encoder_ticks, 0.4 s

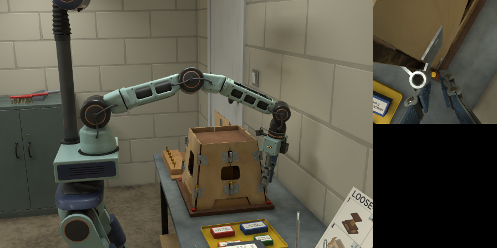R joints 0 69 -17 48 24 73 -152, 672 -48 127, -10 14 -99, 71 70 2, 20. Torso joints 407. Base. Camera 115 -1492 742, 16 96 -25, 99 -17 -2
2053,2833,1850,2593,2325,2878,323,20,407,0,0,2048

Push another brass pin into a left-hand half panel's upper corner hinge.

2059,2799,1843,2576,2317,2920,363,20,407,0,0,2048
